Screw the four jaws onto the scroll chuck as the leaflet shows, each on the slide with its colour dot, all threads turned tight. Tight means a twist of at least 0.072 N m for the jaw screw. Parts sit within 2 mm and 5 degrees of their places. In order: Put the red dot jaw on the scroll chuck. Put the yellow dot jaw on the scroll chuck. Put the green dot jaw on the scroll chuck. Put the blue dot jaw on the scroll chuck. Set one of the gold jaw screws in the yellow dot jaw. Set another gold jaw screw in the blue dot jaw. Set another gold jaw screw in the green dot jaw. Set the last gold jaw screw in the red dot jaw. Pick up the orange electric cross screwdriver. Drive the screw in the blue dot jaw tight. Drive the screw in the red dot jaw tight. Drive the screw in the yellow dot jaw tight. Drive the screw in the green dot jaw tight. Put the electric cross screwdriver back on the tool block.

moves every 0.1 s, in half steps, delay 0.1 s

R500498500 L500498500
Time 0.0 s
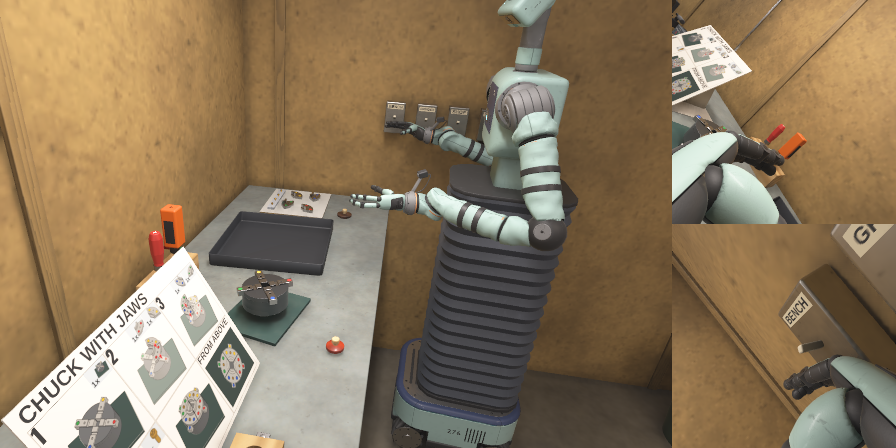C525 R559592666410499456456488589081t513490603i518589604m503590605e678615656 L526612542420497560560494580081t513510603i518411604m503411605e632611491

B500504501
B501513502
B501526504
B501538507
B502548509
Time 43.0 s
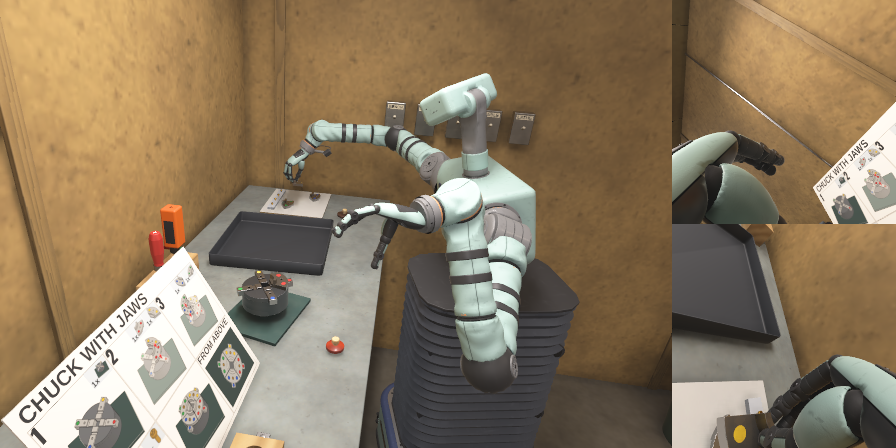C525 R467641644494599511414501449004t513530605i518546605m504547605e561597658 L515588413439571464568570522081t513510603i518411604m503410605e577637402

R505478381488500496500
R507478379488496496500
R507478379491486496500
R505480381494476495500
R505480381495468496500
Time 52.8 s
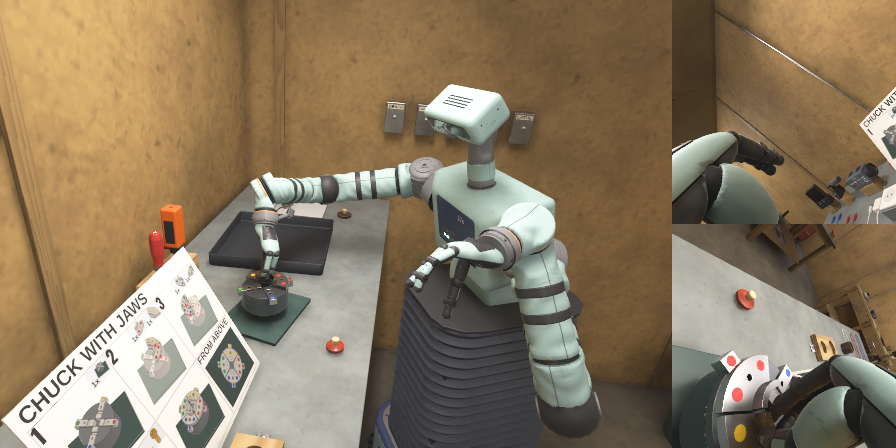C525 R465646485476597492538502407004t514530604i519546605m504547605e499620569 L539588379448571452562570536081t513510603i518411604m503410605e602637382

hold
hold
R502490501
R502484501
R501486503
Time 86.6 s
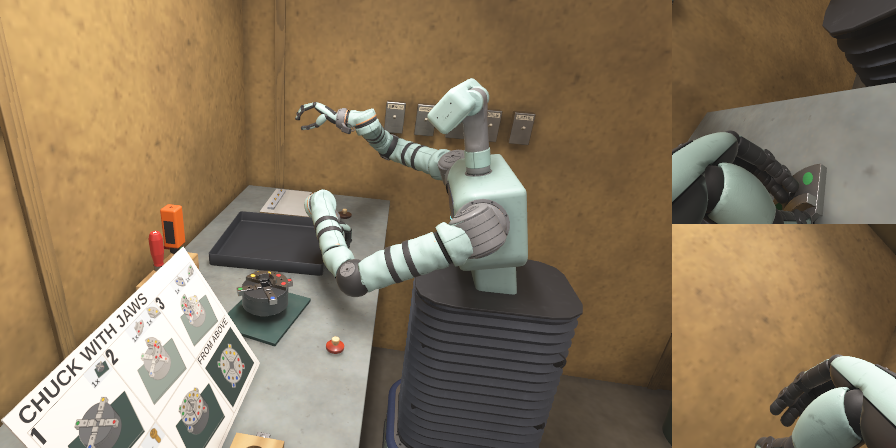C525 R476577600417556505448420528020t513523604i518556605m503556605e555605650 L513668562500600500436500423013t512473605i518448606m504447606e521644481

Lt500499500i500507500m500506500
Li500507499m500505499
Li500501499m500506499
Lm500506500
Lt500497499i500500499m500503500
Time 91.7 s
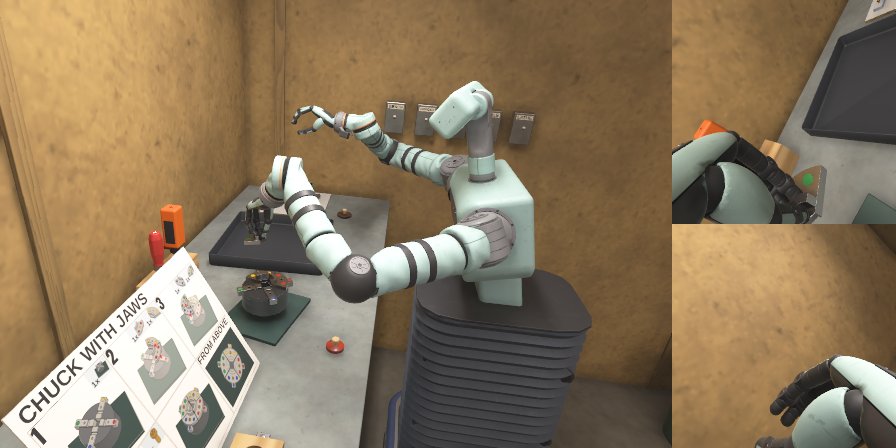C525 R475577585417556505448420528020t513523604i518556605m503556605e553605635 L460625495500600499582499443002t512469605i517455606m503454605e517612426

hold
hold
hold
hold
E513496
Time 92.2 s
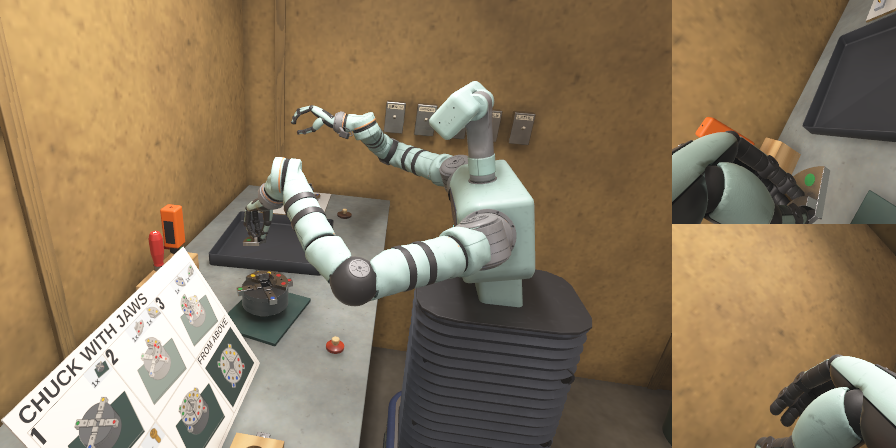C525 R475577584417556505448420528020t513523604i518556605m503556605e553605635 L460625495500600500582499443003t511470605i518457605m503454605e517612426

E539489
E573479
E603471
E623465
E629463
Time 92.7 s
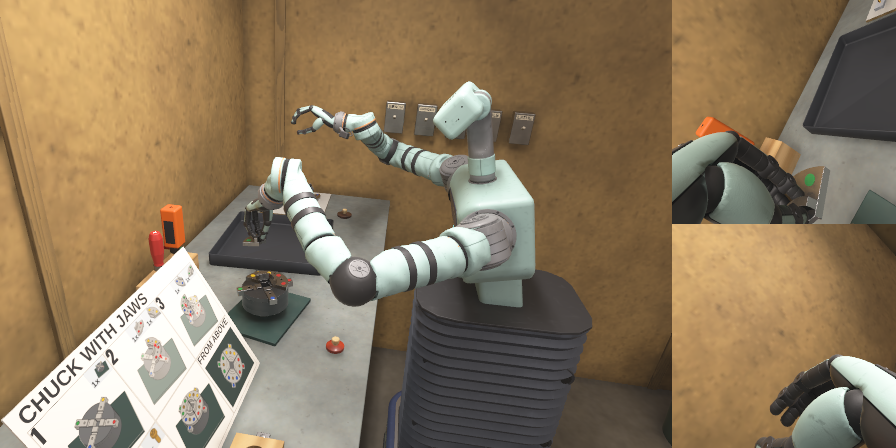C525 R475577584417556505448420528020t513523604i518556605m503556605e553605635 L460625495500600500582500443003t511470605i518457605m503454605e517612426

E621466
E598472
Lt503487496 E564482
hold
hold
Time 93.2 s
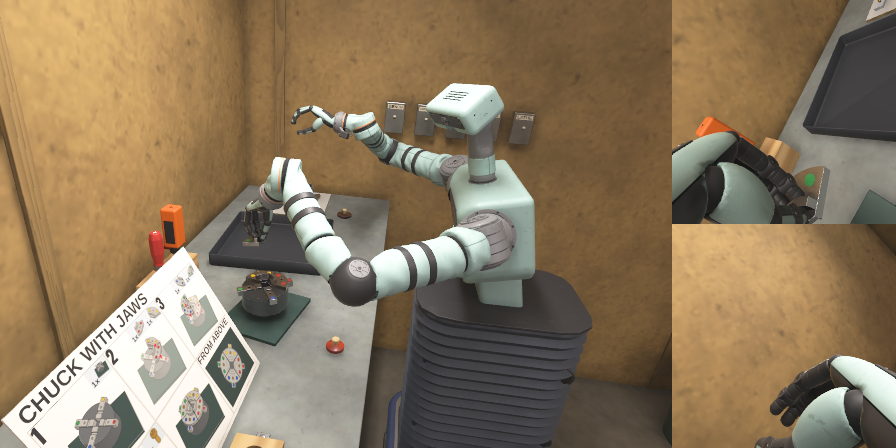C525 R475577584417556505448420528020t513523604i518556605m503556605e553605635 L460625495500600500582500443003t511470605i518457605m503454605e517612426

hold
hold
hold
hold
L502494488500492500500
L502494477500480500500
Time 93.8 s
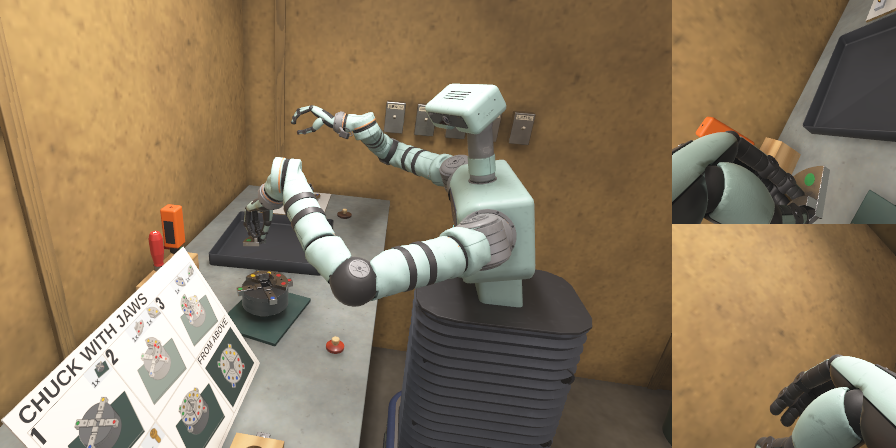C525 R474577584417556505448420528020t513523604i518556605m503556605e553605635 L460625494500600500584499445003t512470605i518457605m503454605e517612425

L503494469500466500500
L503494465499456502500
L503498469499448502500
L503500471500442500500
L502504473500442500500
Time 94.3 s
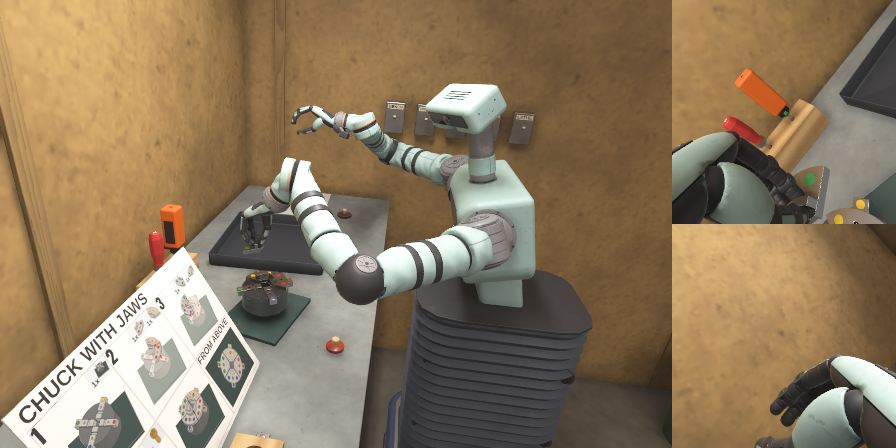C525 R475577584417556505448420528020t513523604i518556605m503556605e553605635 L460626485500600500599500487003t512470605i518457605m503454605e519606421

L502506477499442502500
L502512477499440502500
L502520477500442500500
L504532480500448500500t504487496
L502542484499458502500
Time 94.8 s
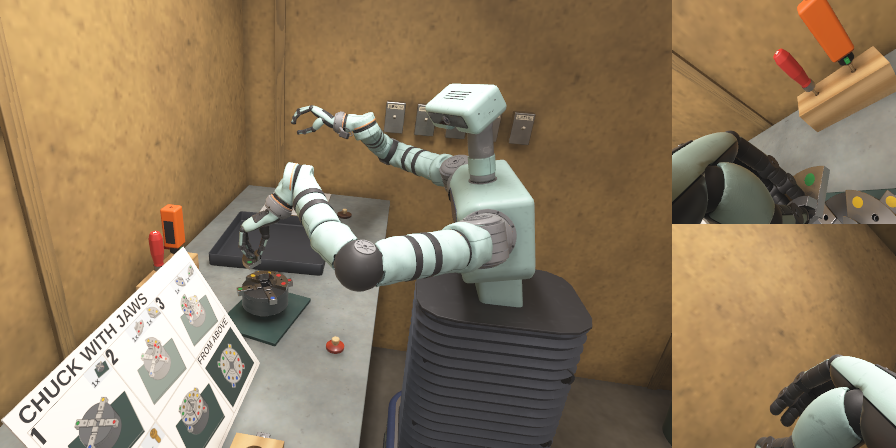C525 R475577584417556505448420528020t513523604i518556605m503556605e553605635 L460632479500600500592500540003t512470605i518457605m503454605e518601423

L501540492499476502500
L503532497500492500500
L504516500e499522504
hold
hold
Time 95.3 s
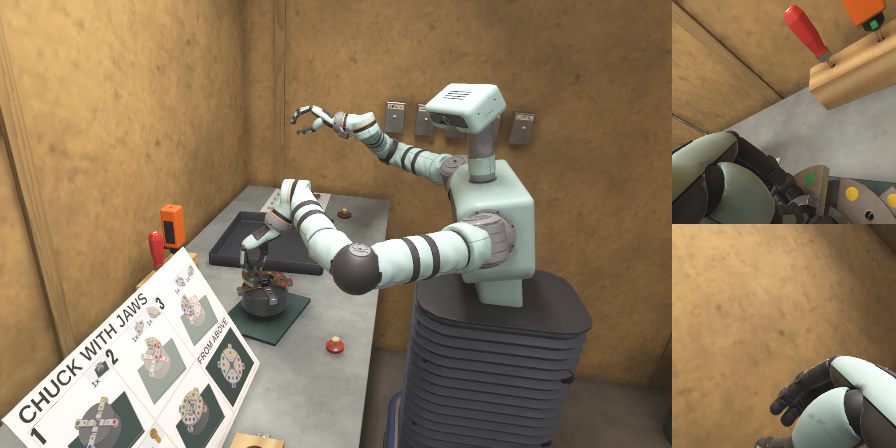C525 R475577584417556505448420528020t513523604i518556605m503556605e554605635 L460640478499600499587501550003t513470605i518456605m503455605e517605424

hold
L503510499498502499500
L503522499498504499500
L503522499
L503518499499502502500
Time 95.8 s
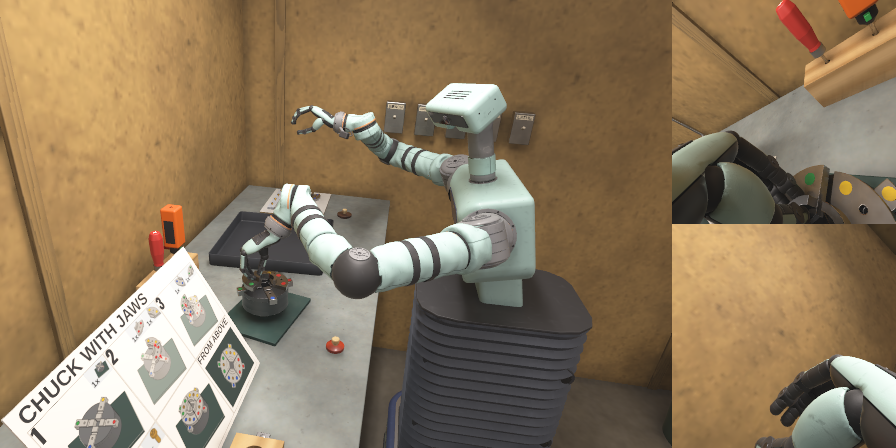C525 R474577584417556505448420528020t513523604i518556605m503556605e554605635 L460644477500600499587501549003t513470605i518456605m503455605e518607424

L504510500
L504506500
L502502501
hold
hold
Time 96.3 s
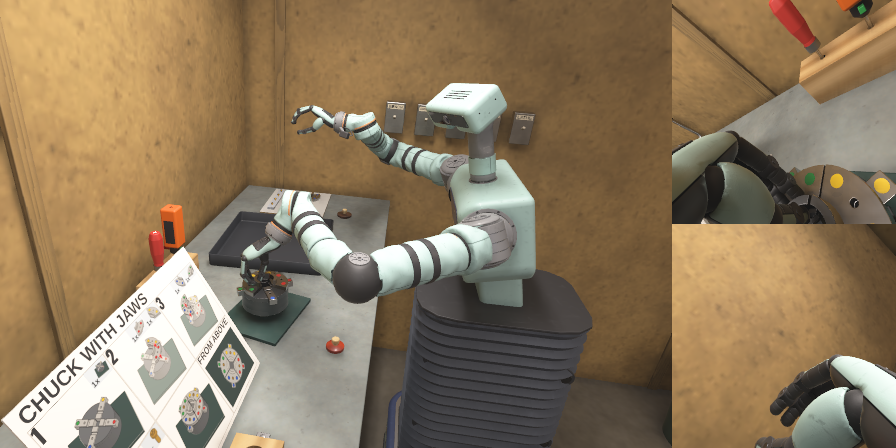C525 R475577584417556505448420528020t513523604i518556605m503556605e554605635 L460647477499600498588501548002t513470605i518456605m503455605e518609424

Lt502491497i499507497m500502499
Lt501497499i500502499m500501500
Lt500501500i500499500m500499500
Lt500501500i500499500
L503498499t500502500i500498500m500498500
Lt500502500i500497500m500497500
Lt501505500i500492500m500494500
Lt501506500i500488500m500492500
Li499488500
Lt500502500i499491500
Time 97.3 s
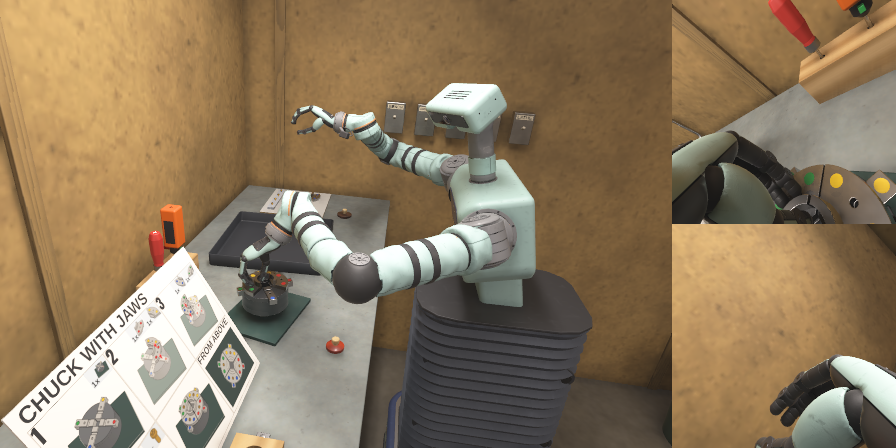C525 R475577584417556505448420528020t513523604i518556605m503556605e554605635 L460647477499600498588502548018t513477605i518446605m503447605e518609424

Lt500499500i499494500
Li500498500
Li500503500
L502486501i500505500
L502472501
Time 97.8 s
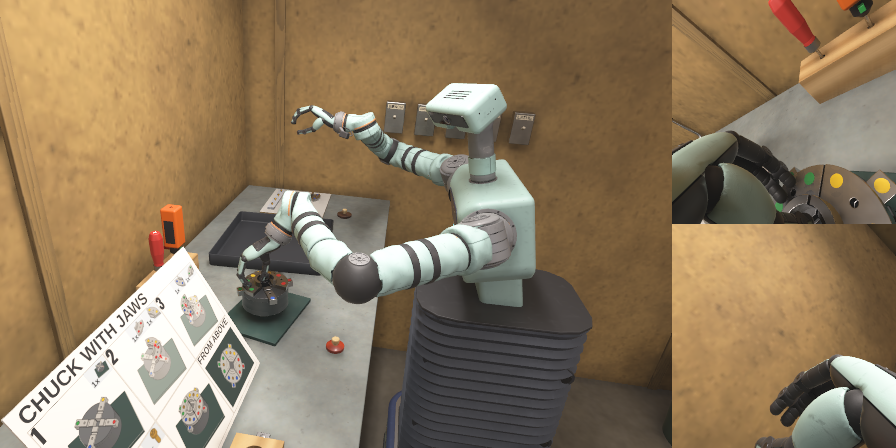C525 R475577584417556505448420528020t513523604i518556605m503556605e554605635 L460646477499600498588502548021t513477605i517442605m503445605e518608424

L503458499
L503442499500502500500
L503424497501508498500
L504406491500516500500
L502394477500528500500
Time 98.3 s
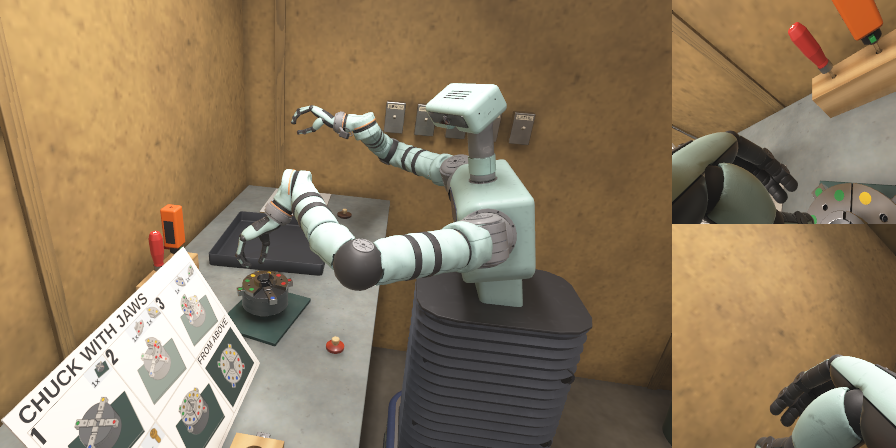C525 R474577584417556505448420528020t513523604i518556605m503556605e554605635 L460628476499600499591501542020t513477605i517444605m503445605e518599423

L503390465499536502500
L506390457497532518500e528486461
L507396455497524535500
L509414461498514551500
L510432469499506562500
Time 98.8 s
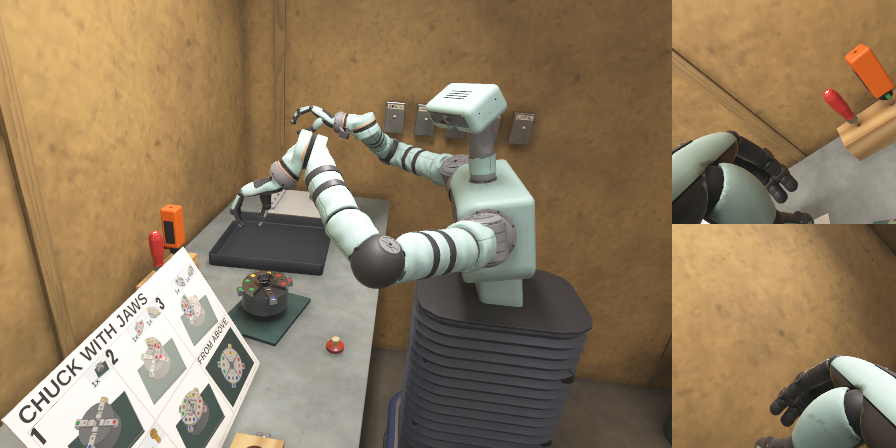C525 R475577584417556505448420528020t513523604i518556605m503556605e554605635 L460600466475597499595525517020t513477605i517444605m503445605e527594411

L510442474501502565500
L509444476501500565500
L508440475499500562500
L508438475500500556500
L507448477501500541500
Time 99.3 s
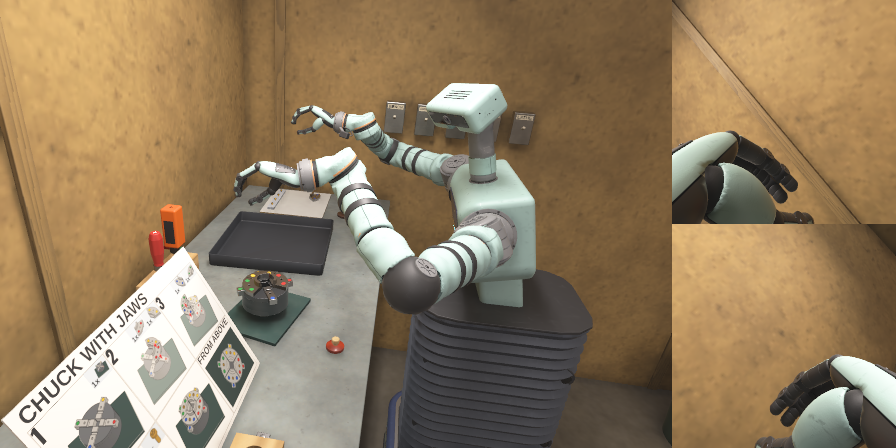C525 R475577584417556505448420528020t513523604i518556605m503556605e554605635 L460583458425567499566574517020t513477605i517444605m503445605e540597399

L505460482501500524500
L503476493500500511500
L503492499500500504500
L502498501
hold
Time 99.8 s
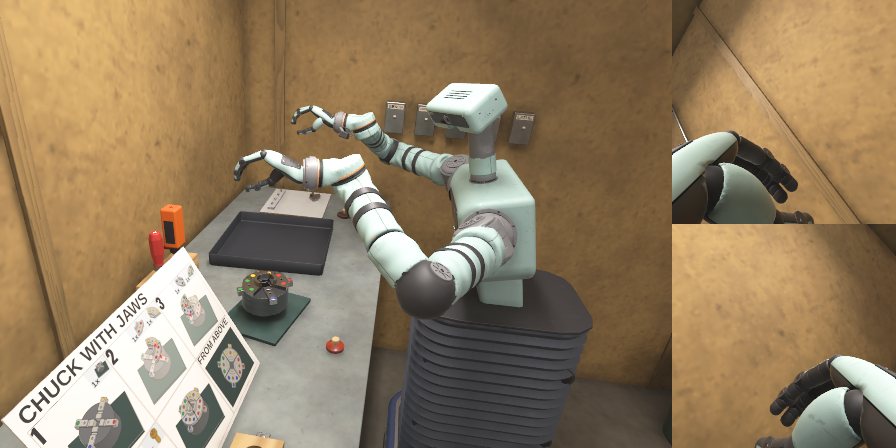C525 R474577584417556505448420528020t513523604i518556605m503556605e554605635 L460577456418558500557581517020t513477605i517444605m503445605e542597397

E498500
E486499
E461498
E430497
E399495
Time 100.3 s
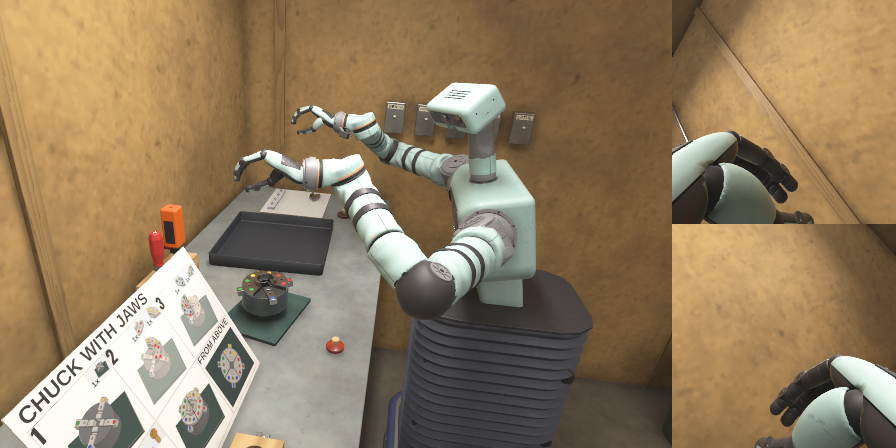C525 R475577584417556505448420528020t513523604i518556605m503556605e553605635 L460577456418558500557581517020t513477605i517444605m503445605e542597397

E374494
E356493
E348493
E350493
E361494
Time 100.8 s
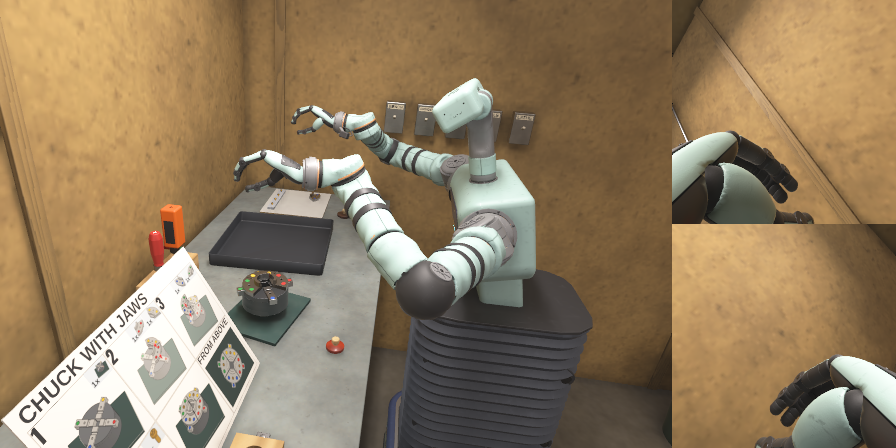C525 R475577584417556505448420528020t513523604i518556605m503556605e554605635 L460577456418558500557581517020t513477605i517444605m503445605e542597397

E381495
E409496
E442497
hold
hold
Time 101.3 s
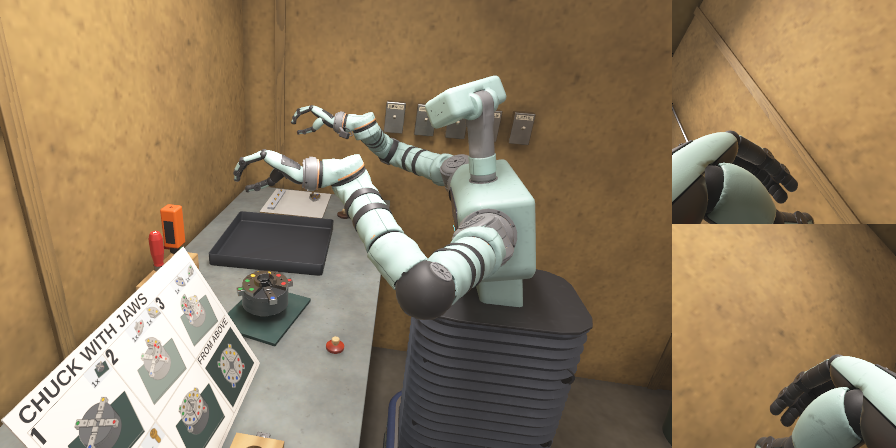C525 R475577584417556505448420528020t513523604i518556605m503556605e554605635 L460577456418558500557581517020t513477605i517444605m503445605e542597397

hold
hold
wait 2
R504506516499500497500
R506520536500500496500
R511536560501500491500
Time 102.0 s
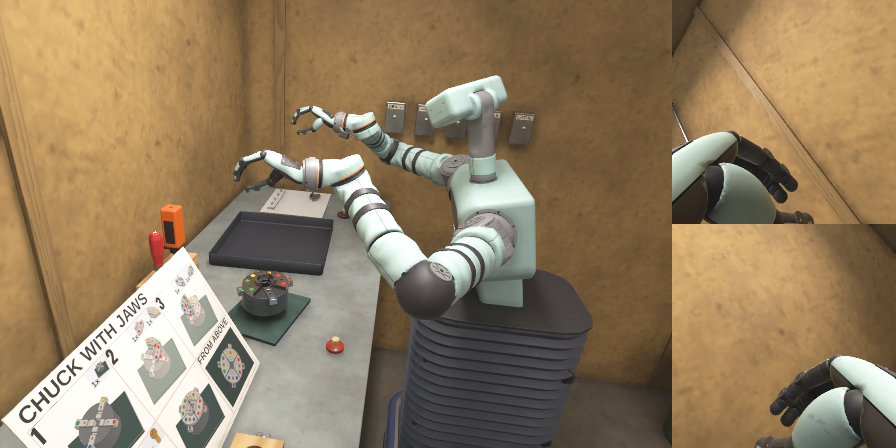C525 R475579586418557505446420528020t513523604i518556605m503556605e557606638 L460578456418558500557580517020t513477605i517444605m503445605e542597397

R511548582498500487500
R512556596497500482500
R512560601497500477500e593478540
R512560601499500471500e584464527
R511560602499500467500e568462515
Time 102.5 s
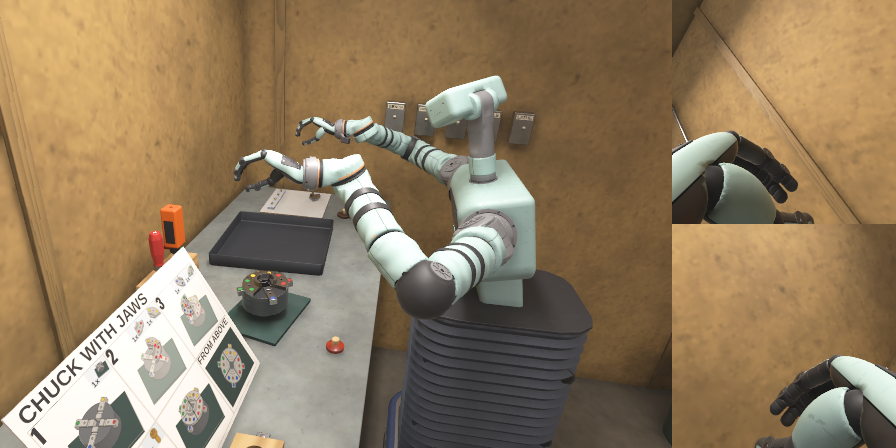C525 R477595611429570504434431529020t513523604i518556605m503556605e581601649 L460578456418558500557580517020t513477605i517444605m503445605e542597397

R511558602498500464500
R510560599498500461500
R509560601497500458500
R508560603497500458500
R509560601498500461500
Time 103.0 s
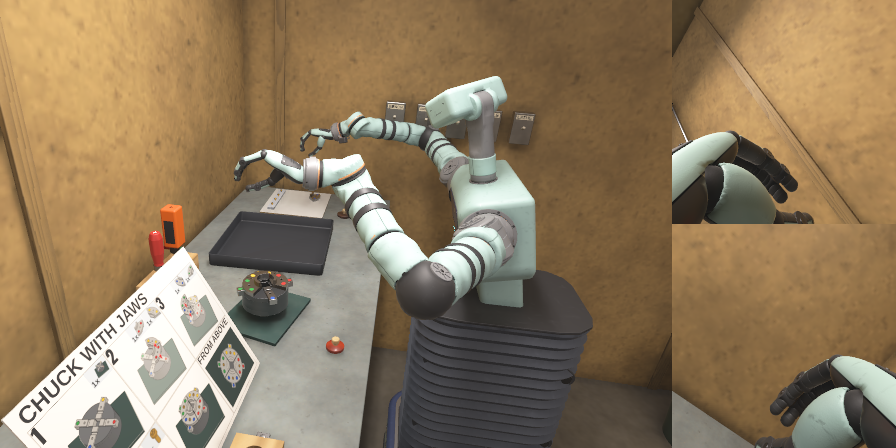C525 R480613640459591502413460529020t513523604i518556605m503556605e589595650 L460577456418558500557581517020t513477605i517444605m503445605e542597397

R510560599498500464500
R510560599499500467500
R509564597500500469500
R510570588500500477500
R508576575500500481500
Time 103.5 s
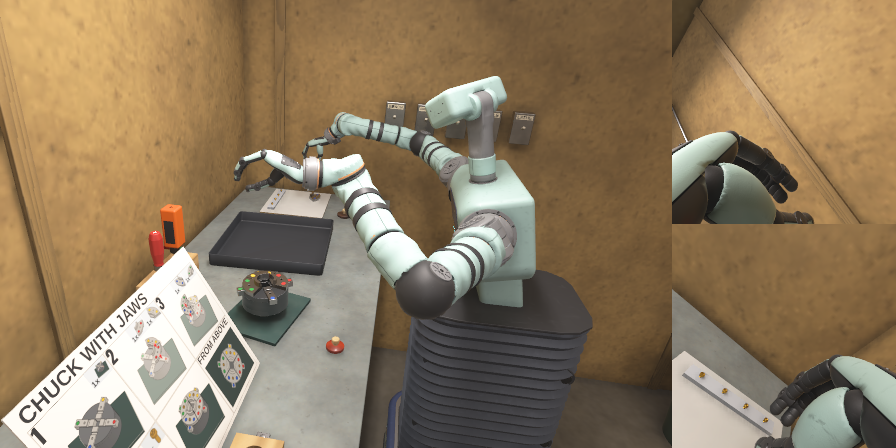C525 R482632668489599500405490529020t513523604i518556605m503556605e581603649 L460577456418558500557581517020t513477605i517444605m503445605e542597397

R506580555502500485500
R504582533503500488500
R503568514
R503546502
R503522499
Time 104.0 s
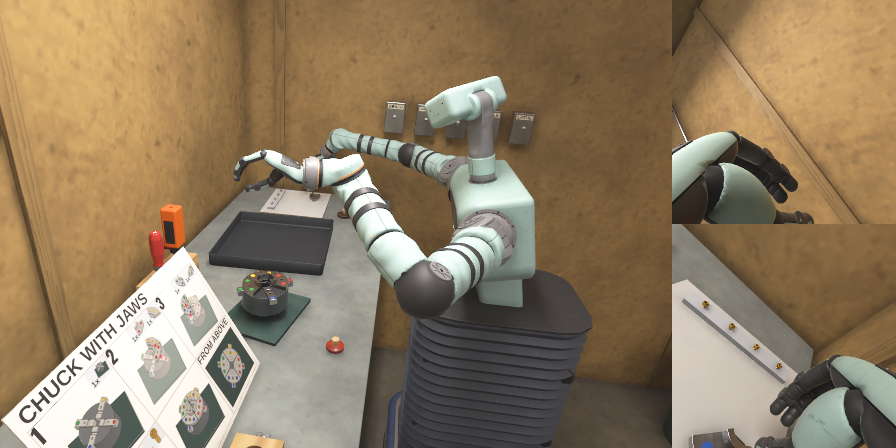C525 R483654679500600499404500529020t513523604i518556605m503556605e575612647 L460577456418558500557581517020t513477605i517444605m503445605e542597397

hold
hold
hold
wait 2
R500494496
hold
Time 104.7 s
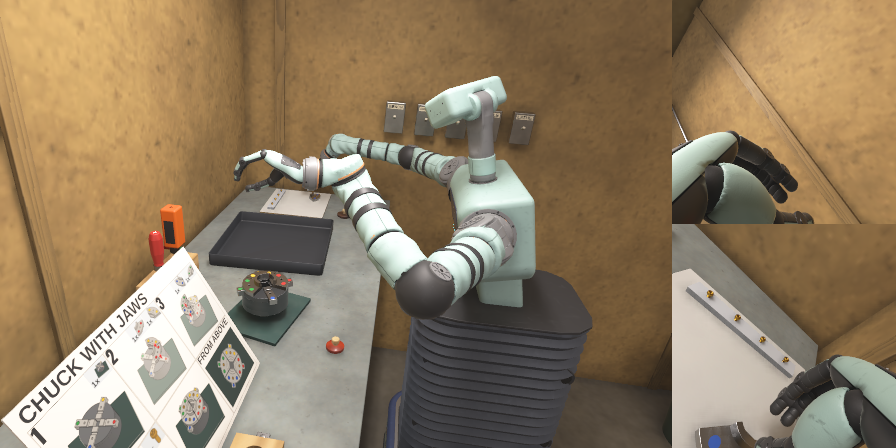C525 R483655679500600500404500529020t513523604i518556605m503556605e575613647 L460577456418558500557581517020t513477605i517444605m503445605e542597397

hold
hold
R502510497
R503524495500502500500
R503532495
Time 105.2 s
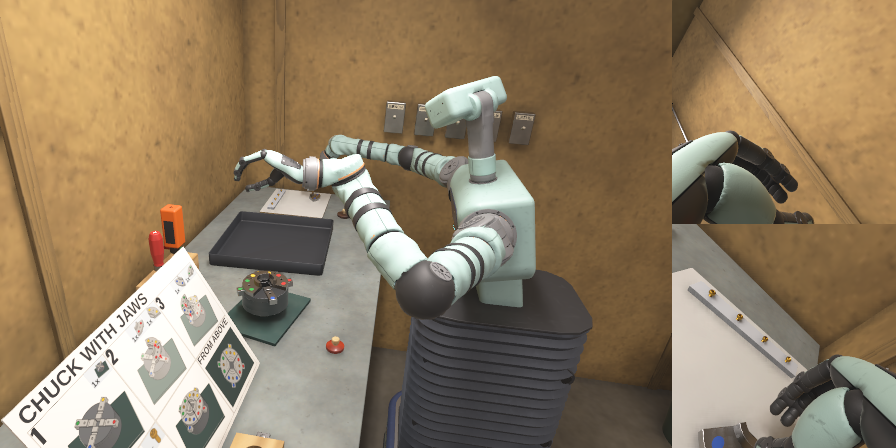C525 R483658679500600500404500529020t513523604i518556605m503556605e575614647 L460577456418558500557581517020t513477605i517444605m503445605e542597397

R502536497
R503530499
R503518499
hold
R502500497
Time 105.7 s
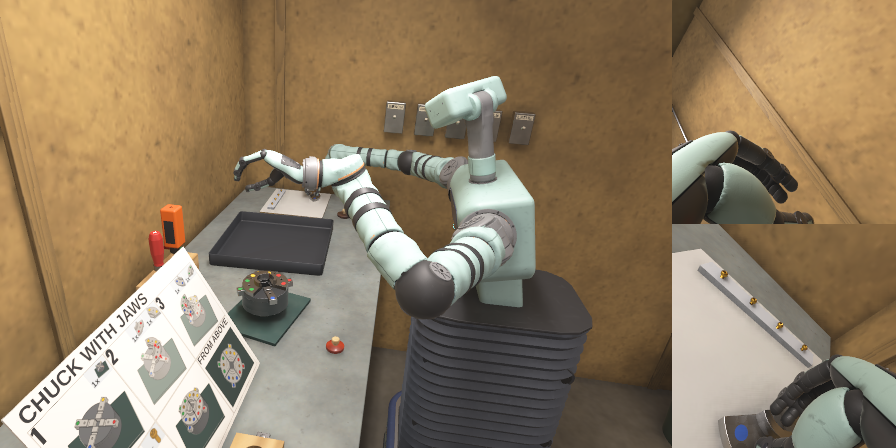C525 R483666679500600500404500530020t513523604i518556605m503556605e575617646 L460577456418558500557581517020t513477605i517444605m503445605e542597397

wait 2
Rt500502500i500498500m500498500
Rt500504500i500496500m500496500
Rm500496500
Rt501505500i500496500m500496500
Rt501505500i500496500m500496500
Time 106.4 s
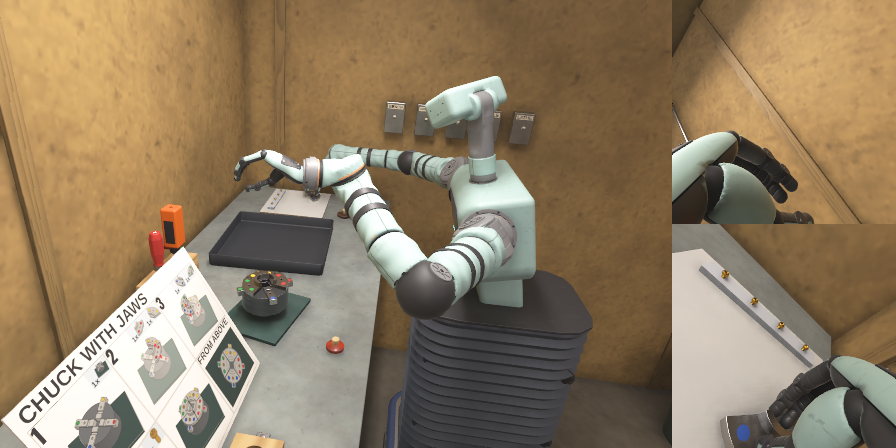C525 R483666678500600500404500530014t512526605i518552605m503553605e574617646 L460577456418558500557581517020t513477605i517444605m503445605e542597397

Rt500505500i500496500m500496500
Rt500505500i500501500m500496500
R503498499t500505500m501500500
Rt500502500i500499500m500499500
Rt501506498i500495499m500498499
R502496501t501508497i500493499m500497499
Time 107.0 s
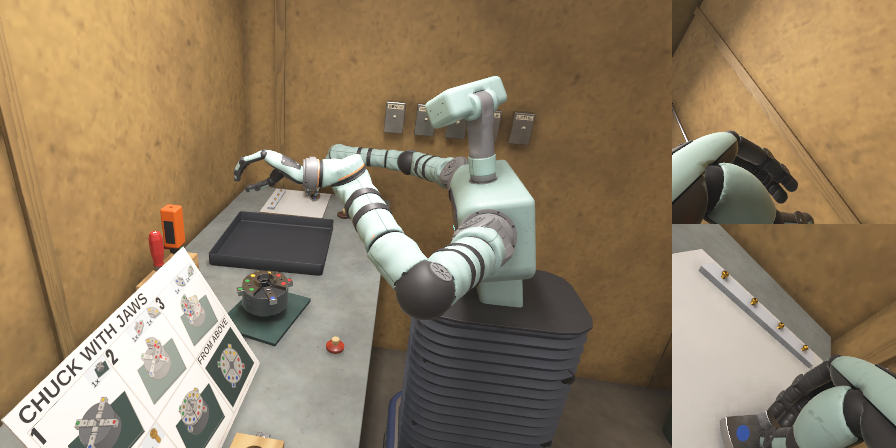C525 R483666678500600500404500530009t513530605i518552606m503550606e574617646 L460577456418558500557581517020t513477605i517444605m503445605e542597397

R503486499t501509497i500493498m500496499
R501472498500500500500t500509497i499494498m500496499
R501454498t500510497i499493498
R503438495t501511496m500496498
R502420485500504500500t501513495i500492497
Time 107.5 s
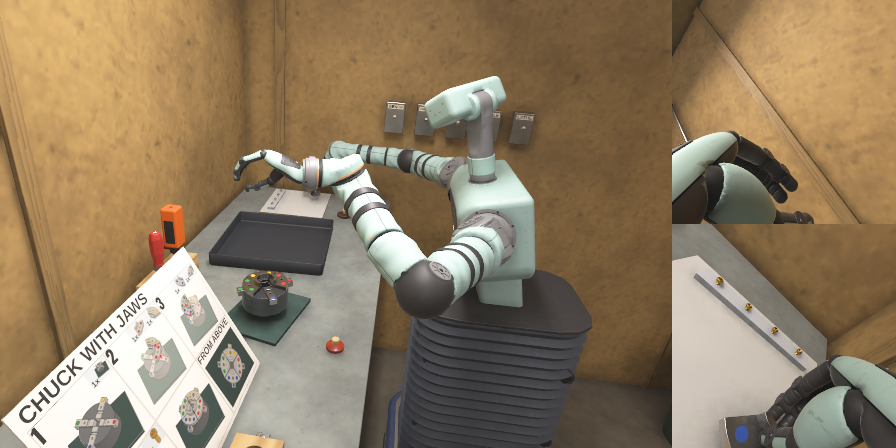C525 R483659678500600500404500530005t513531605i517548605m503548605e575614647 L460577456418558500557581517020t513477605i517444605m503445605e542597397

R496412467500508500500
R491426434500510500500
R484446402500514500500
R481456388498520499500
R480460385498524499500e469480489
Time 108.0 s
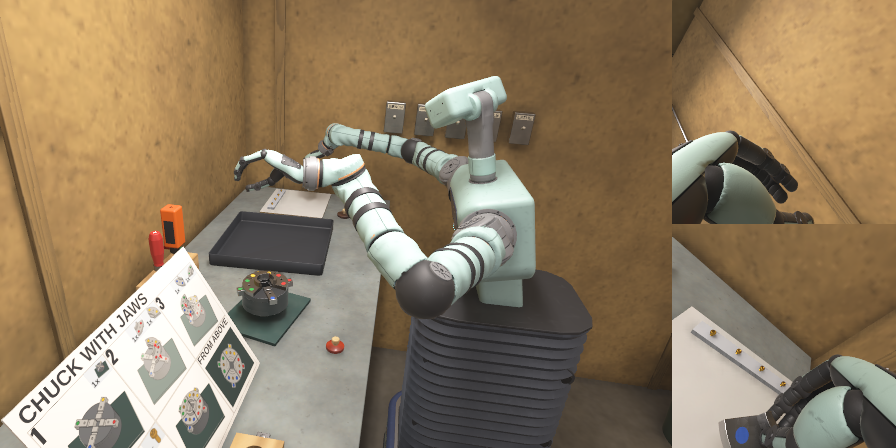C525 R481641662500600500408500539004t513531604i518548605m503548605e575605647 L460577456418558500557581517020t513477605i517444605m503445605e542597397

R480462383500524500500
R480460383500524500500
R481460384498522499500
R480460385498520499500
R482464391498516499500
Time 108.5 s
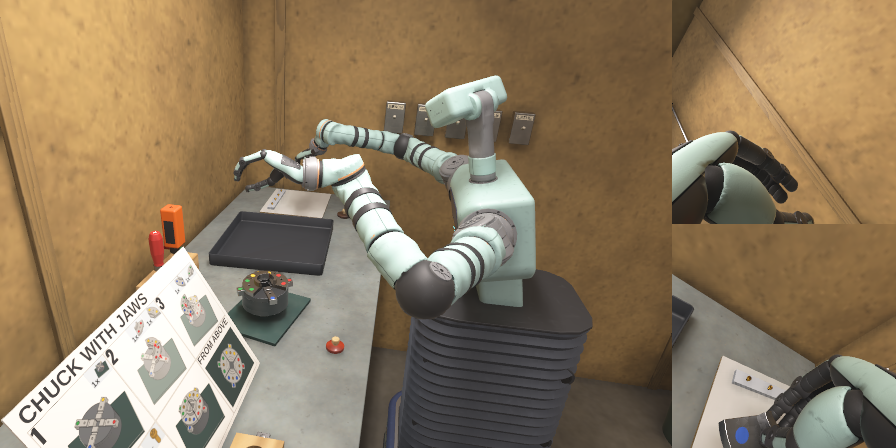C525 R475631629500600500419500559004t513531604i518548605m503548605e562601641 L460577456418558500557581517020t513477605i517444605m503445605e542597397

R483466401500512500500
R488472423500508500500
R495480450
R500490477
hold
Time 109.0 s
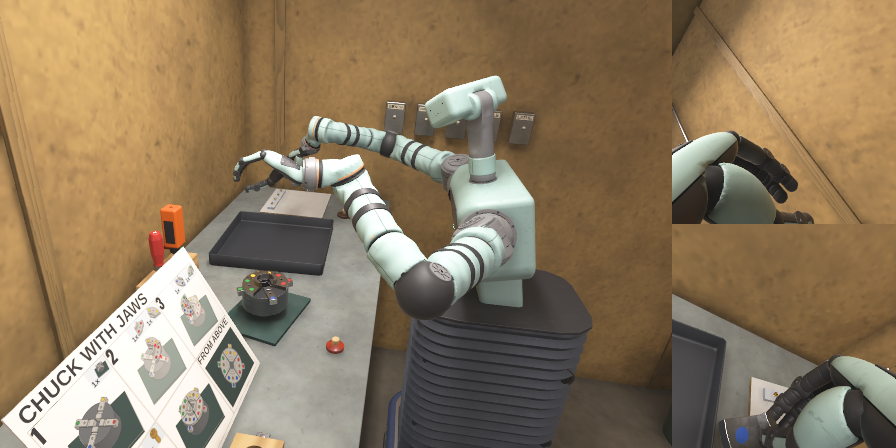C525 R471625609500600500425500566004t513531604i518548605m503548605e551598633 L460578456418558500557580517020t513477605i517444605m503445605e542597397

R502496501
Rt502513496m501495498
B500501500
L503496499 B499506498
B498516493
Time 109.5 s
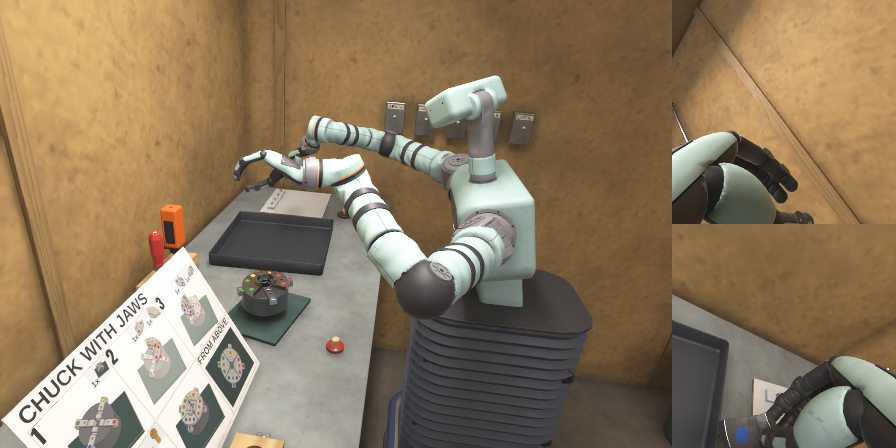C525 R471625608500600500425501566004t513531605i518548605m504548605e551598632 L460577456418558500557581517020t513477605i517444605m503445605e542597396

B496528489
B494538485
B493547481
B493554478
R503496499500502500500 B492559476
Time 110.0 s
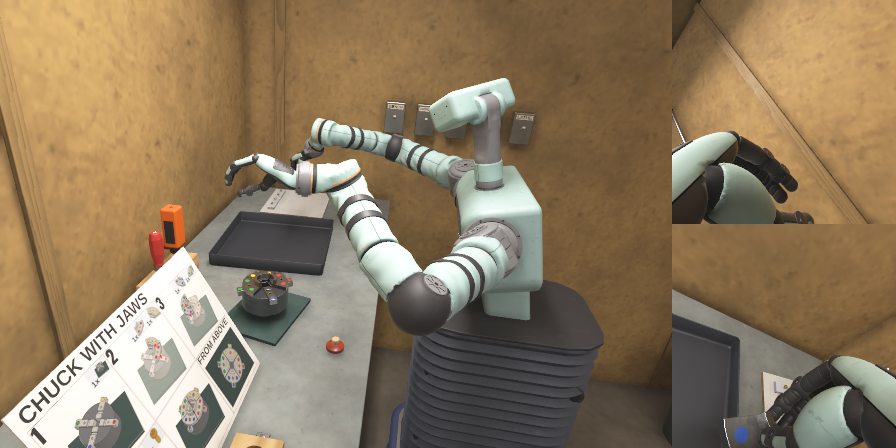C525 R477625596500600500428500570004t513531605i518548605m504548605e558598613 L457577445418558504558581514020t513477605i517444605m503445605e535596379

B492562475
B492563475
R502496496 B492561476
B492557477
B493552479
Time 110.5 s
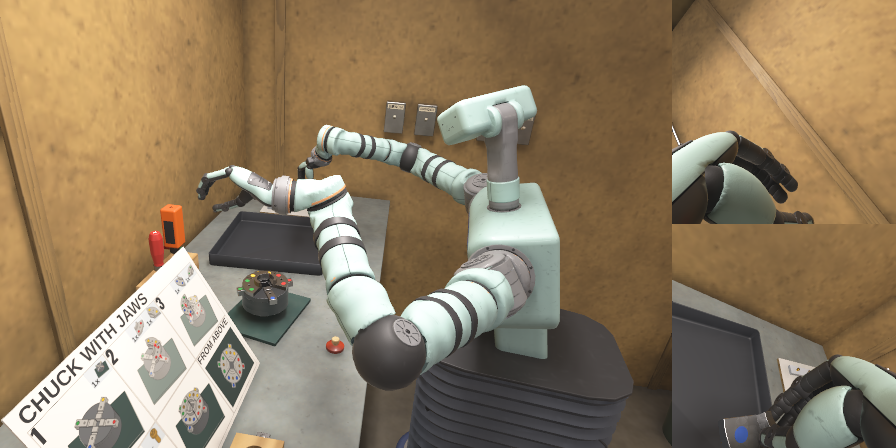C525 R484625574500600500436500577004t513531605i518548605m504548605e567598584 L450577425419558512559580508020t513477605i517444605m503445605e521597353

B494544483
B495535486
B497525490
B498513495
B498506498
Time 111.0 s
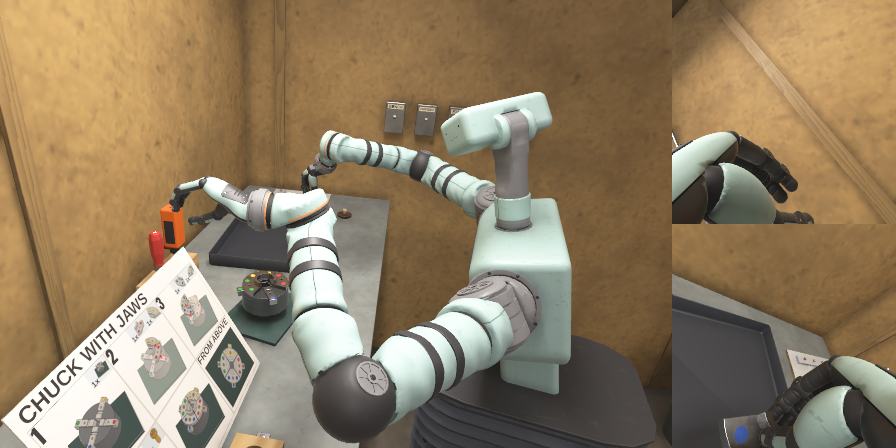C525 R487625561500600500440500580004t513531605i518548605m504548605e570598569 L444578414420558517559580505020t513477605i517444605m503445605e512597341

B496510496
B493520491
B489530487
B485540483
B482548480
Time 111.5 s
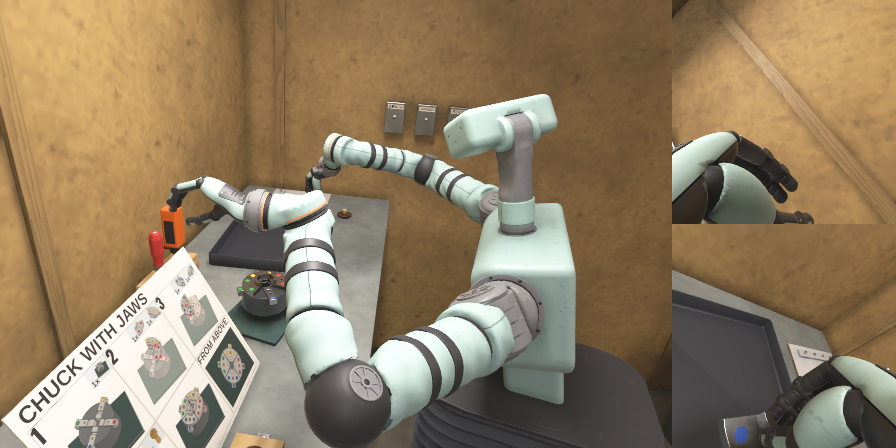C525 R491626555500600499443501582004t513531605i518548605m504548605e575598556 L444577410421558519559581503020t513477605i517444605m503445605e509596330

B481554477
B480558475
B479559475
B479559475
B480557476
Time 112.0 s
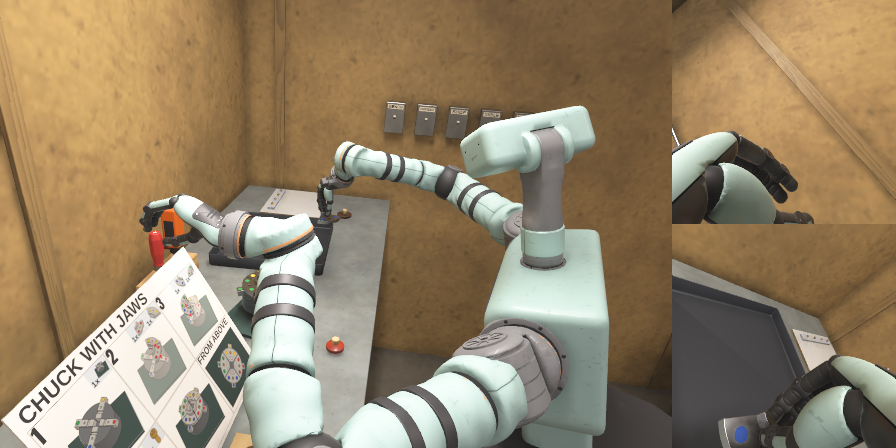C525 R501625532500600499451501587004t513531605i518548605m504548605e585598526 L441577391423558526559581498020t513477605i517444605m503445605e498597307

B481553478
B483546481
B486537484
B490528488
B494518493
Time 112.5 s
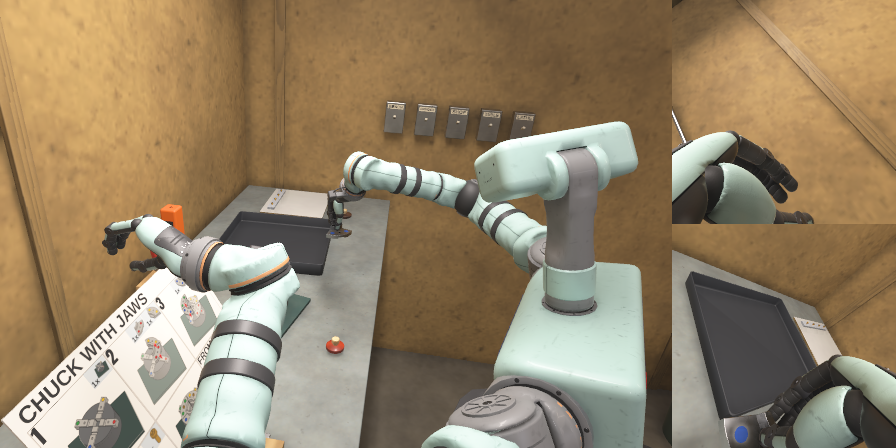C525 R508625512500600500457500590004t513531605i518548605m504548605e591598502 L437577376425558532559580493020t513477605i517444605m503445605e488597290

hold
hold
hold
hold
hold
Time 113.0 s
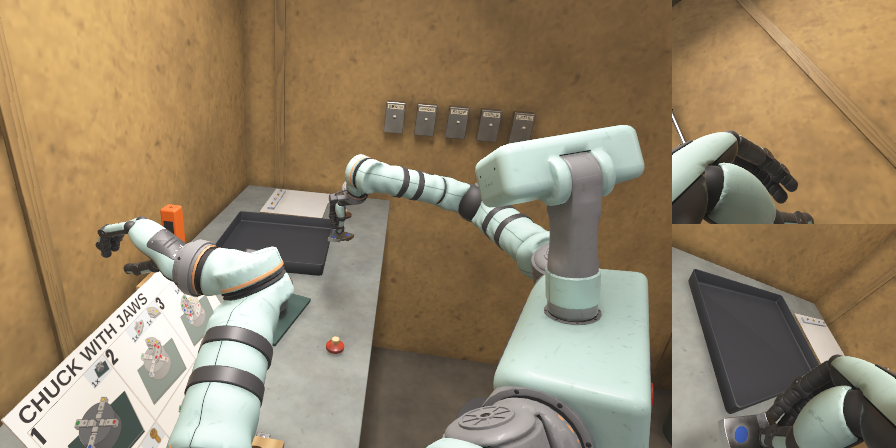C525 R508626511500600499458501591004t513531605i518548605m504548605e591598500 L436577376425558533559581492020t513477605i517444605m503445605e488597289

hold
hold
hold
hold
hold
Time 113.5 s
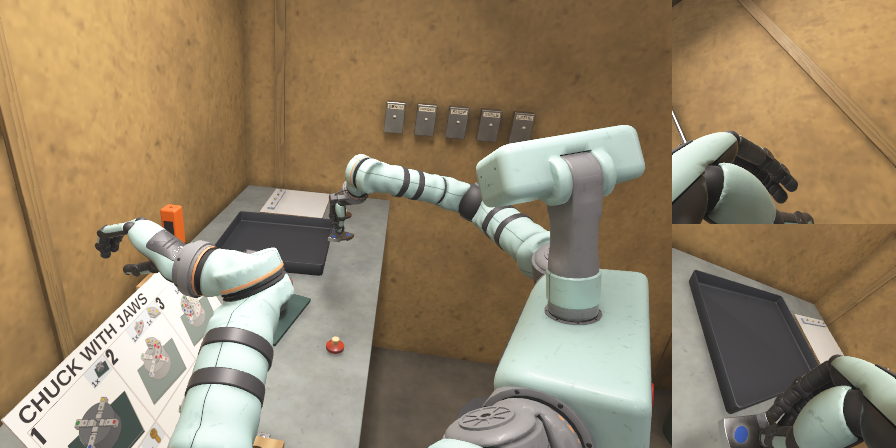C525 R508625510500600499458501591004t513531605i518548605m504548605e591598500 L436577375425558533559581493020t513477605i517444605m503445605e488597289

E502500
E518501
E547501
E581502
E609502
